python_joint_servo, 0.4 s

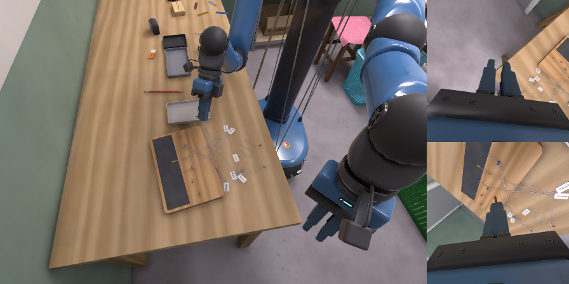R joints -7 23 117 1 -112 -79, 590 -149 166, 47 8 -88, -88 8 -46, 0. L joints 0 85 26 0 -95 165, 816 216 330, 28 0 -96, -24 -97 -7, 14. Torso joints 574. Camera 976 100 739, -47 -25 -85, -48 88 0
right.servo_j([-0.121, 0.410, 2.049, 0.023, -1.962, -1.372])
right.gripper.move(0.000)
left.servo_j([0.002, 1.487, 0.457, 0.004, -1.661, 2.886])
left.gripper.move(0.014)
torso.move(0.574)

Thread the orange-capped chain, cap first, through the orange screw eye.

right.servo_j([0.003, 0.342, 1.974, 0.079, -1.969, -2.140])
left.servo_j([0.002, 1.490, 0.450, 0.004, -1.657, 2.886])
